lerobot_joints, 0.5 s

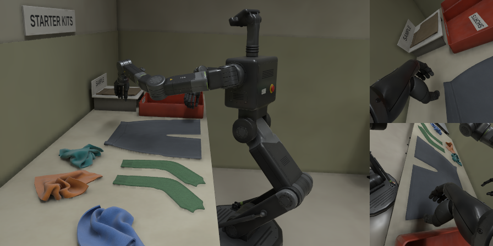R joints 74 42 -77 106 100 -65 -42, 396 -68 104, 0 0 -100, -17 99 0, 46, tips 15 17 124, 21 77 125, 4 77 125, -12 78 122, -28 80 109. L joints 77 35 -55 59 76 -69 -18, 663 260 165, 0 0 -100, -83 56 0, 45, tips 15 -17 124, 21 -77 125, 4 -77 125, -12 -78 122, -28 -80 109. Torso joints 282. Base. Camera -725 1603 602, 55 -78 -29, -81 -59 4
{"right_j1.pos": 74.0, "right_j2.pos": 41.9, "right_j3.pos": -76.6, "right_j4.pos": 106.5, "right_j5.pos": 100.2, "right_j6.pos": -65.4, "right_j7.pos": -41.7, "right_grip.pos": 47, "right_thumb_x.pos": 15.2, "right_thumb_y.pos": 16.8, "right_thumb_z.pos": 124.1, "right_index_x.pos": 20.9, "right_index_y.pos": 77.3, "right_index_z.pos": 125.4, "right_middle_x.pos": 4.1, "right_middle_y.pos": 77.3, "right_middle_z.pos": 125.3, "right_ring_x.pos": -12.4, "right_ring_y.pos": 78.1, "right_ring_z.pos": 121.8, "right_little_x.pos": -27.7, "right_little_y.pos": 80.1, "right_little_z.pos": 109.0, "left_j1.pos": 76.9, "left_j2.pos": 34.8, "left_j3.pos": -54.9, "left_j4.pos": 58.5, "left_j5.pos": 76.0, "left_j6.pos": -68.9, "left_j7.pos": -18.2, "left_grip.pos": 47, "left_thumb_x.pos": 15.3, "left_thumb_y.pos": -16.9, "left_thumb_z.pos": 124.1, "left_index_x.pos": 21.0, "left_index_y.pos": -77.2, "left_index_z.pos": 125.2, "left_middle_x.pos": 4.1, "left_middle_y.pos": -77.3, "left_middle_z.pos": 125.1, "left_ring_x.pos": -12.4, "left_ring_y.pos": -78.1, "left_ring_z.pos": 121.6, "left_little_x.pos": -27.6, "left_little_y.pos": -79.9, "left_little_z.pos": 109.1, "t1.pos": 281.7, "forward.pos": 0.0, "left.pos": 0.0, "turn_left.pos": 0.0}

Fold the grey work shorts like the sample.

{"right_j1.pos": 71.1, "right_j2.pos": 41.5, "right_j3.pos": -77.7, "right_j4.pos": 105.6, "right_j5.pos": 98.0, "right_j6.pos": -63.3, "right_j7.pos": -43.2, "right_grip.pos": 47, "right_thumb_x.pos": 15.3, "right_thumb_y.pos": 16.4, "right_thumb_z.pos": 124.1, "right_index_x.pos": 20.9, "right_index_y.pos": 76.8, "right_index_z.pos": 125.1, "right_middle_x.pos": 4.1, "right_middle_y.pos": 77.6, "right_middle_z.pos": 125.4, "right_ring_x.pos": -12.4, "right_ring_y.pos": 77.9, "right_ring_z.pos": 121.7, "right_little_x.pos": -27.7, "right_little_y.pos": 79.9, "right_little_z.pos": 109.0, "left_j1.pos": 71.5, "left_j2.pos": 30.0, "left_j3.pos": -54.1, "left_j4.pos": 49.1, "left_j5.pos": 76.4, "left_j6.pos": -62.0, "left_j7.pos": -28.2, "left_grip.pos": 48, "left_thumb_x.pos": 15.4, "left_thumb_y.pos": -16.6, "left_thumb_z.pos": 124.2, "left_index_x.pos": 20.9, "left_index_y.pos": -77.7, "left_index_z.pos": 125.3, "left_middle_x.pos": 4.1, "left_middle_y.pos": -77.5, "left_middle_z.pos": 125.1, "left_ring_x.pos": -12.4, "left_ring_y.pos": -78.0, "left_ring_z.pos": 121.6, "left_little_x.pos": -27.5, "left_little_y.pos": -79.7, "left_little_z.pos": 109.1, "t1.pos": 281.8, "forward.pos": 0.1, "left.pos": 0.0, "turn_left.pos": 0.0}
